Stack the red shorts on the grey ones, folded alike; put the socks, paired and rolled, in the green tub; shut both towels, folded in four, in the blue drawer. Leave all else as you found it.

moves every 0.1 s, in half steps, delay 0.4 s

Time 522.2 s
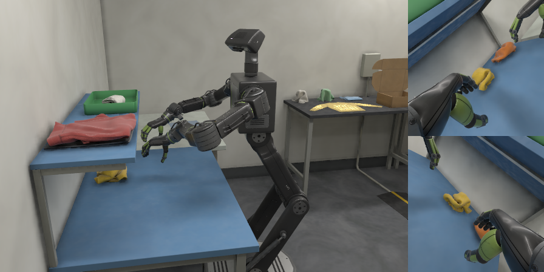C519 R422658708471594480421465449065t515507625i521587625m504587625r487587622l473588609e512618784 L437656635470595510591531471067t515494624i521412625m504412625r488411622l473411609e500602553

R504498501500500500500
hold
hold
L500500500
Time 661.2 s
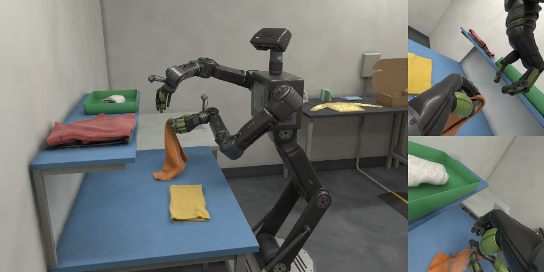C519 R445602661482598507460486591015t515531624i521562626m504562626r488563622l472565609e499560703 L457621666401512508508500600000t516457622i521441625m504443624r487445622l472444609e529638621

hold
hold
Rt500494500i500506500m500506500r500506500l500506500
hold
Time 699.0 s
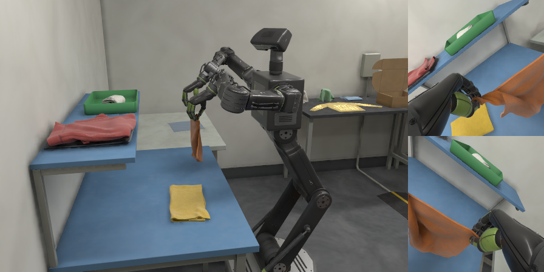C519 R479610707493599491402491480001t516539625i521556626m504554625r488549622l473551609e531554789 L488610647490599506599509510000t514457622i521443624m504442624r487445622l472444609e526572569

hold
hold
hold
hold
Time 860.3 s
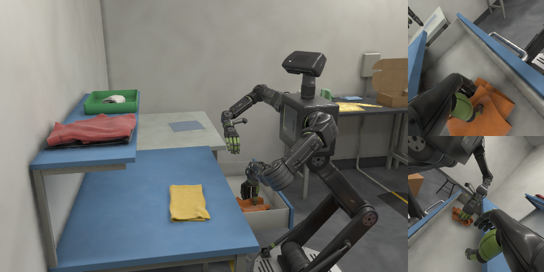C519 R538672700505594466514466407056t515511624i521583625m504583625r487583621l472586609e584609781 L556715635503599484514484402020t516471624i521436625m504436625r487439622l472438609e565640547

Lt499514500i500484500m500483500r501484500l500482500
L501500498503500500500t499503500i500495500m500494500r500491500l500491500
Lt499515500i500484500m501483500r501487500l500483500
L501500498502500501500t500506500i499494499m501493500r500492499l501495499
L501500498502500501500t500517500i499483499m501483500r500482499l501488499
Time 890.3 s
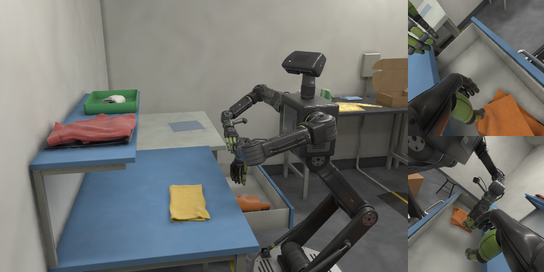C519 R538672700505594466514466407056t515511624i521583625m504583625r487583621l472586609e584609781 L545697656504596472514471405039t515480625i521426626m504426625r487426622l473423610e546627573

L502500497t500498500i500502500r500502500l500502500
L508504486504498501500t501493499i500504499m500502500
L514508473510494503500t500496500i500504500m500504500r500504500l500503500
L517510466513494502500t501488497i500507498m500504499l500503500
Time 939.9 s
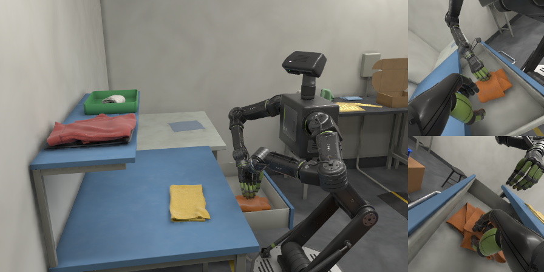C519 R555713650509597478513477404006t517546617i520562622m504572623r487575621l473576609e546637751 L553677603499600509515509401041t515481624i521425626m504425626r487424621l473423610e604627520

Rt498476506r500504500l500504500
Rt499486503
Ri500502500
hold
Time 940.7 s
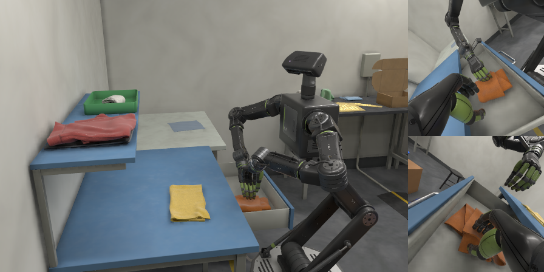C519 R555713649509596474513473404035t515522625i521572626m504572625r487573622l473575609e546637750 L553677603499600509515509401041t515481624i521425626m504425626r487424621l473423610e604627520

R499496504t500495500i500505500m500505500r500505500l500505500
R503500507504500501500e510510507
R503498507t500495500i500505500m500505500r500505500l500505500e511510505 L500498503
R503498507503500500500e511510505
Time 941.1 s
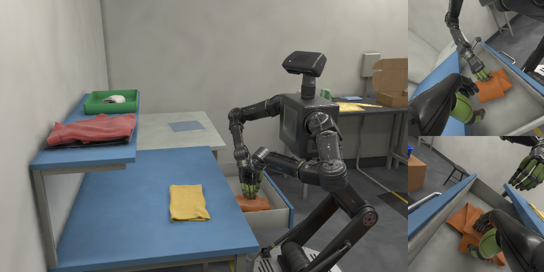C519 R556713649508598485514484402038t515520625i521574625m504574625r487574622l472576609e545638749 L553677603499600509515509401041t515481624i521425626m504425626r487424621l473423610e604627520

R501500506e508508506
R502502504497500500500e510508507
R500502503494500501500e513508509
R500502503493500500500
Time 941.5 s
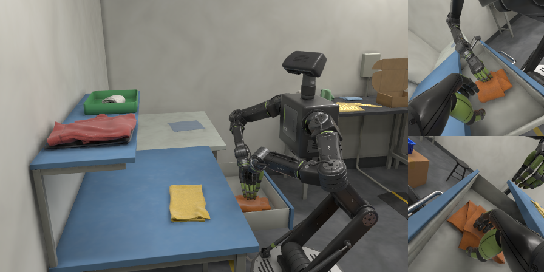C519 R555712650507599489514488402048t515515625i521579625m504579625r487579622l472581609e547641750 L553677603499600509515509401041t515481624i521425626m504425626r487424621l473423610e604627520

R500504503493500500500
R500504503493500500500
R500502503494502498500
hold
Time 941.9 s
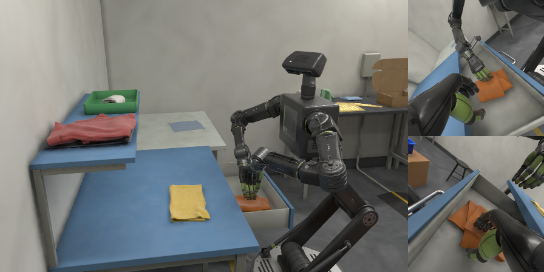C519 R555713651507599488514487402053t514513625i521581625m504581625r487581622l472583609e550643751 L553677603499600509515509401041t515481624i521425626m504425626r487424621l473423610e604627520

R502500501498500499500
hold
hold
R502500501497500500500i500499500m500499501
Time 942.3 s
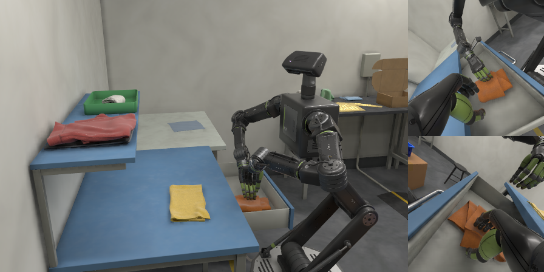C519 R555714651508598483513482403053t514513625i521581625m504581625r487581622l472583609e551643752 L553677603499600509515509401041t515481624i521425626m504425626r487424621l473423610e604627520

R502500501494500501500t501502500m500500501r500497500l500497500
R501500498494500501500t501510499i500496500m500498500r500494500l500495500
R502500497496500499500t502520497i500491499m500496499r500495500l500495500
R502500497496500499500t502533491i499483497m500491498r500496500l500496500
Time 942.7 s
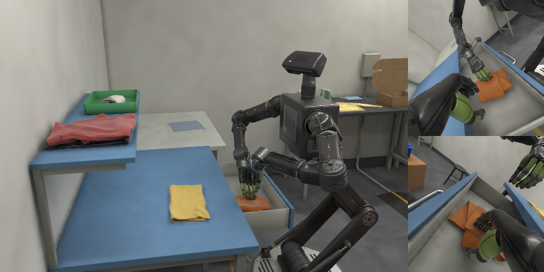C519 R555714651508598482513481403053t514513625i521581625m504581625r487582622l472583609e551643753 L553677603499600509515509401041t515481624i521425626m504425626r487424621l473423610e604627520

R501500498496500499500t503533489i499481496m500489498r500495500l500496500
R501500498t501518494i500487497r500494500l500494500
R501500498496500499500t500504500i500493499m500494500r500493500l500493500
Rt500495503i500497500m500499500r500497500l500497500
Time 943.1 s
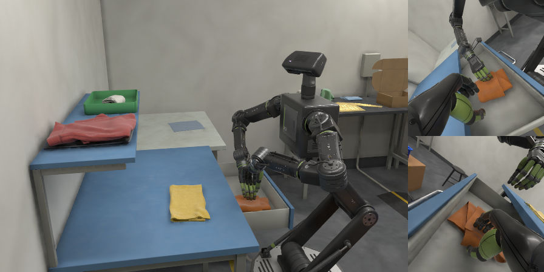C519 R555714650508597478513477403042t516521624i521578625m504579625r487577622l472579609e551643753 L553677603499600509515509401041t515481624i521425626m504425626r487424621l473423610e604627520

R503498500496502499500t499485505i500502501m500501501r500501500l500501500
R502498497t499479505i500506501m500504501r500503500l500504500
R502500497496500499500t499481504i500505501m500502501r500501500l500501500
R501500496t499487502i500504501m500501501
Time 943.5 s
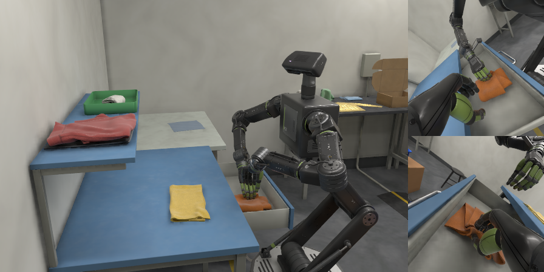C519 R555714649509597475513474404008t516545618i521566624m504569624r487571622l472573609e552643753 L553677603499600509515509401041t515481624i521425626m504425626r487424621l473423610e604627520

R501500498497500500500t500496501i500502501l500499500
hold
Rt500502500
Rm500499500
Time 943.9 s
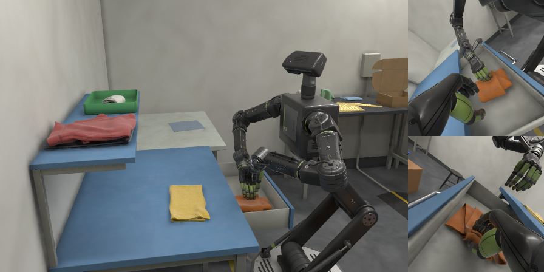C519 R556714649509596472512471405030t515526624i521570625m504571625r487572622l472574609e552644753 L553677603499600509515509401041t515481624i521425626m504425626r487424621l473423610e604627520

hold
Ri500499500r500497500l500497500
R501496498506500499500t501507499i500495499m500498499r500494500l500494500e487492493
R502494497510500500500t501514497i500492498m500496499e479488488
R504494495512498501500t501518496i500490498m500495499
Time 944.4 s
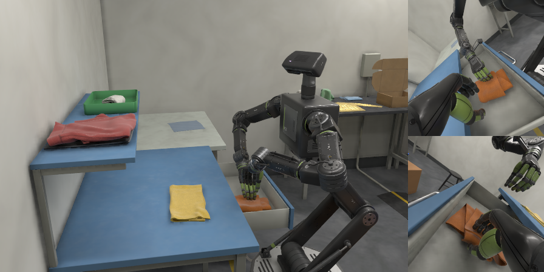C519 R556714648509595471512470405034t515522624i521572626m504571625r487571622l472573609e552644753 L553677603499600509515509401041t515481624i521425626m504425626r487424621l473423610e604627520

R502494497513498502500m500496499r500497500l500498500
R501494496516500504500t501509498i500494499m500496500r500497500l500498500
R502494494519500504500t501507498i500494499m500496499r500496500l500497500
R502494494520498502500i500494499l500497500e497518480
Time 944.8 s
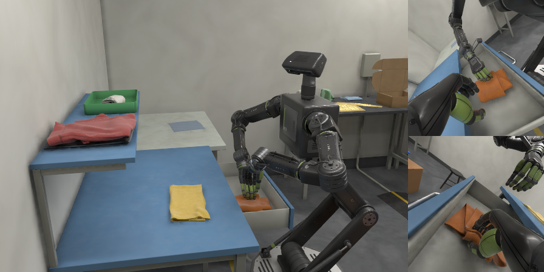C519 R556714648509597476513475404021t516531623i521567624m504568624r487566622l472568609e550643752 L553678603499600509515509401041t515481624i521425626m504425626r487424621l473423610e604627520

R502492494518498503500t501507498i499493499m500496500r500497500l500497500e501524481
R502494497513500502500t501507498m500496500r500497500l500497500e502520487
R502496497509500501500t501508498i499493499
R501496498t501509497i500493498m500496499r500497500l501498500e505512494
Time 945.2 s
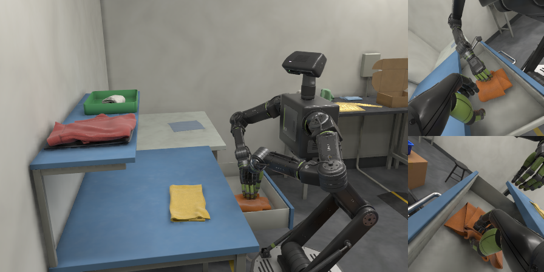C519 R556713647507599489514488402011t515538622i521563624m504565624r487563622l472565609e548644749 L553677603499600509515509401041t515481624i521425626m504425626r487424621l473423610e604627520

R501496498504500501500t502510497i500493498l501498500e508514496
R501496498504500501500i500493498m500496499r500497499l500498500e506514492
R502494497503500502500l500498500e503512492
Rt501511497i500493498e501506496
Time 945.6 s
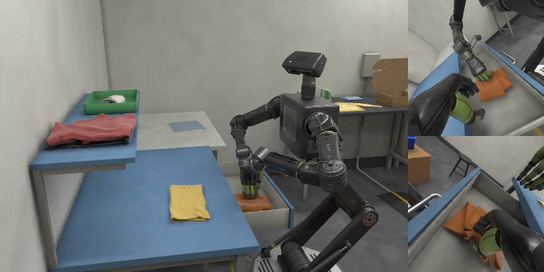C519 R556712646506600498514497401009t515537622i520561625m504562625r487561622l472562609e548648745 L553677603499600509515509401041t515481624i521425626m504425626r487424621l473423610e604627520

Ri500492498m500496499
Rr500498500l500499500
Rt502512496m500495499
Ri499491497r500497500l500498500e506506499
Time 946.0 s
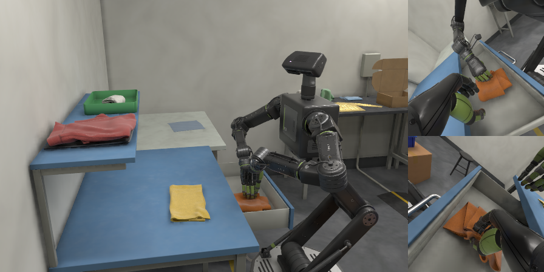C519 R556711646505600500514500401008t515537622i521561625m504561625r487558622l472560609e549651744 L553678603499600509515509401041t515481624i521425626m504425626r487424621l473423610e604627520

hold
R502498501t501513495e510512500
R502498501500500500500m501495498e510512500
R502498501e506508499
Re503502500
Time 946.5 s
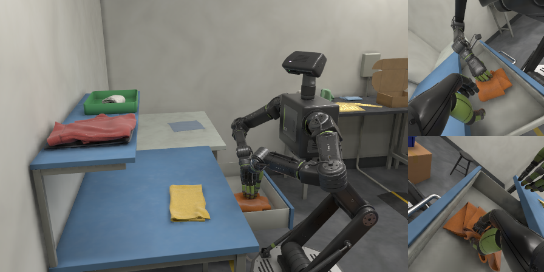C519 R556711646505600501514500401008t515537623i521560625m504560625r487557622l472558609e550651744 L553677603499600509515509401041t515481624i521425626m504425626r487424621l473423610e604627520

hold
hold
hold
Re507510500
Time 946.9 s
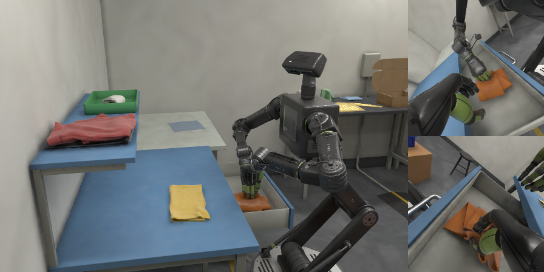C519 R556711646505600501514500401007t515538623i520560625m504560625r487556622l472557609e551653744 L553678603499600509515509401041t515481624i521425626m504425626r487424621l473423610e604627520

hold
hold
hold
L502498501
hold
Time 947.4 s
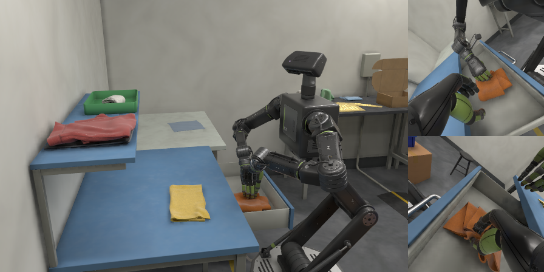C519 R556711646505600501514500401007t515538623i520560625m504560625r487556622l472557609e552654744 L553678603499600509515509401041t515481624i521425626m504425626r487424621l473423610e604627520

hold
R503490500497500500500
R503480500494500498500
R504478498491500499500
R504478495491500499500
R504480495488502499500
R504480495487502498500
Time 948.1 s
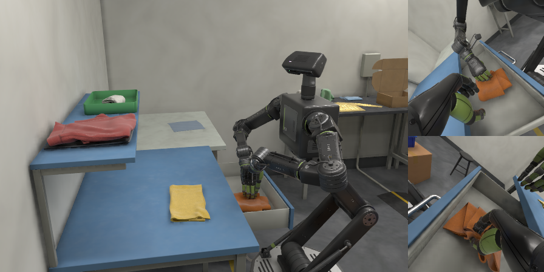C519 R556710646505600500514499401007t515538623i520560625m504560625r487556622l472557609e552654745 L553677603499600509515509401041t515481624i521425626m504425626r487424621l473423610e604627520

R506480495487502498500m500495498
R506482495487504498500
R504488498491502499500
hold
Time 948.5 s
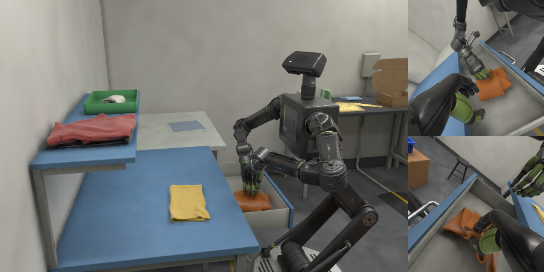C519 R557706644506600493514492401007t515538623i520560625m504560625r487556622l472557609e553653747 L553677603499600509515509401041t515481624i521425626m504425626r487424621l473423610e604627520

R500498500
hold
hold
hold
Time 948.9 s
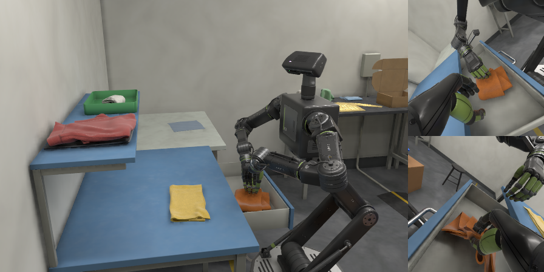C519 R558702643508598484512483402007t515538623i520560625m504560625r487556622l472557609e555653749 L553677603499600509515509401041t515481624i521425626m504425626r487424621l473423610e604627520

R502506497
R501514491503498502500
R501514488504498501500
R499510487504498501500
R499508484
R500506483502500501500
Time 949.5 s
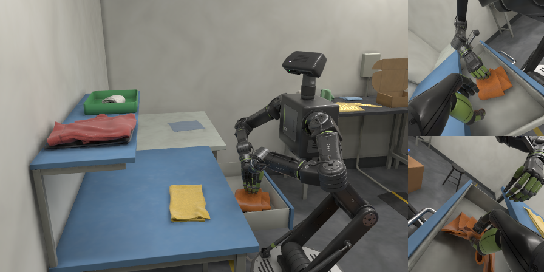C519 R558703642508598484512483402007t515538623i520560625m504560625r487556622l472557609e555653749 L553677603499600509515509401041t515481624i521425626m504425626r487424621l473423610e604627520

R500504483503500500500
R500502480
R500502480503500502500e500518476
R500502480e506524475
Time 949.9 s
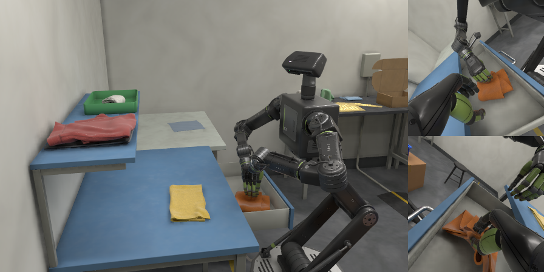C519 R557706639507599487514487402007t515538623i520560625m504560625r487556622l472557609e554656744 L553677603499600509515509401041t515481624i521425626m504425626r487424621l473423610e604627520

R502502480502500501500e506522475
R501502478503500500500e504520471
R502502477504500501500e503520468
R502502480504500501500e504520471
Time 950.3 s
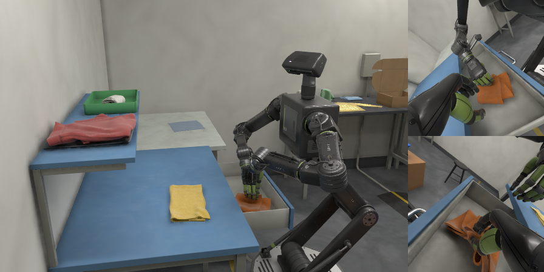C519 R557707635507599490514489402007t515538623i520560625m504560625r487556622l472557609e553659739 L553677603499600509515509401041t515481624i521425626m504425626r487424621l473423610e604627520

R501502486504498501500e505516476
R500504493504498501500e507514483
R500510503506500502500e510512490
R500514510509500501500e509510494
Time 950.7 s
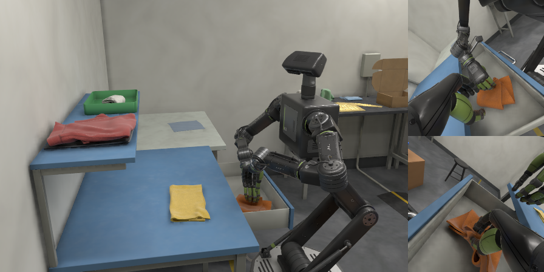C519 R557708630507599492514491401007t515538623i520560625m504560625r487556622l472557609e554663733 L553677603499600509515509401041t515481624i521425626m504425626r487424621l473423610e604627520

R501508508506500502500e505506496
R502504504e503504500
Ri500491497
hold
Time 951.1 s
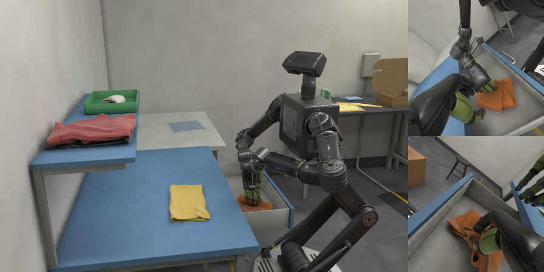C519 R557709628506600496514496401007t515538623i520560625m504560625r487556622l472557609e555667729 L553677603499600509515509401041t515481624i521425626m504425626r487424621l473423610e604627520

hold
Rt501513496
R500498503
R500496507500494500500
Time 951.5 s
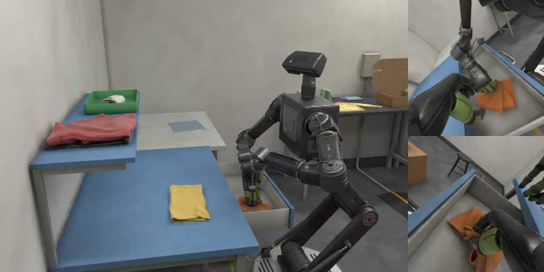C519 R557711629505600499514498401007t515538623i521560625m504560625r487555621l472557609e556668729 L553677603499600509515509401041t515481624i521425626m504425626r487424621l473423610e604627520

R498494513500488500500i500490497r500499500l500499500
R494494518498484499500
R494496518498484499500
R494500518500486500500t501514495
R497504518502486501500m500494498
R498504513502490501500
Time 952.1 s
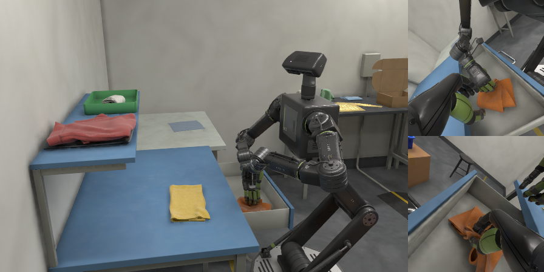C519 R557710630505600500519499402007t516538623i521560625m504560625r487555622l472557609e555666729 L553677603499600509515509401041t515481624i521425626m504425626r487424621l473423610e604627520

hold
hold
R499500504497500498500
R500502507494500498500t500511496i499492497m500496498r500501500l500501500
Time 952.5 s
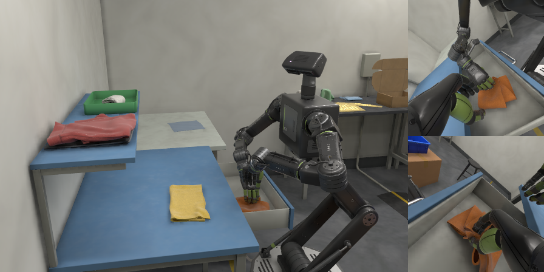C519 R555710634505600500530499405007t516538623i522560625m504560625r487554622l472556609e553664731 L553677603499600509515509401041t515481624i521425626m504425626r487424621l473423610e604627520

R499502509494500498500t499502499i499497499m500500499r500505500l500505500
R500502507492500497500t499493501i500504500m500505500r500509500l500510500
R500502507492502497500t499489501i500507500m500508500r501512500
R499502509494502498500t499490501i500506500m500506500r500508500l500508500
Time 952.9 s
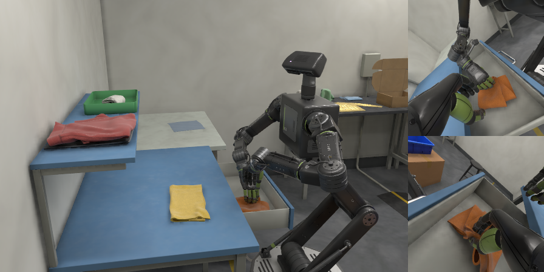C519 R555711635506600500532498405007t517538623i522560625m504559625r487554622l472556609e553664732 L553677603499600509515509401041t515481624i521425626m504425626r487424621l473423610e604627520

R499502509494500498500t499487500i500509500m500507500r500509500l500509500
R500502507t499494500i500504500m500504500r500505500l500506500
R499500509496500499500t500494500i500506500m500507500r500507500l500508500
R499500509i500504500r500505500
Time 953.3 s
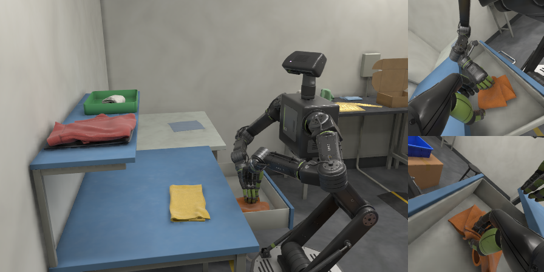C519 R555712636508600494531492405017t516532624i521564625m504564625r487562621l472564609e555664735 L553677603499600509515509401041t515481624i521425626m504425626r487424621l473423610e604627520

R499500509496500499500t500495500i500506500m500507500r500507500l500507500
R499500509
R499502509498500499500t500494500i500506500m500506500r500506500l500506500
R500500507498500499500
